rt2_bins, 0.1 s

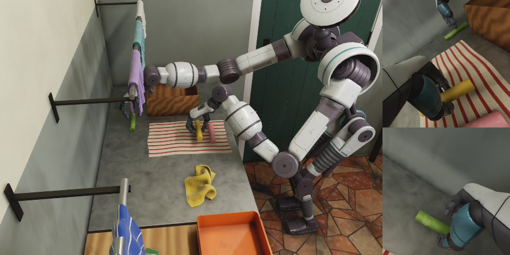R 1052 -127 867, -1 0 -100, 100 0 -1, 48, tips 21 24 153, 30 92 155, 5 92 155. L 706 33 859, -1 0 -100, -100 0 1, 25, tips 22 -35 153, 30 -80 155, 6 -81 154. Base. Camera 867 1406 1913, -7 -79 -60, -100 9 -1

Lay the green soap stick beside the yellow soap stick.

0 130 127 126 128 128 128 151 128 128 128 128 128 128 128 128 128 125 125 125 128 129 129 234 128 128 128 128 128 128 128 128 128 128 128 128
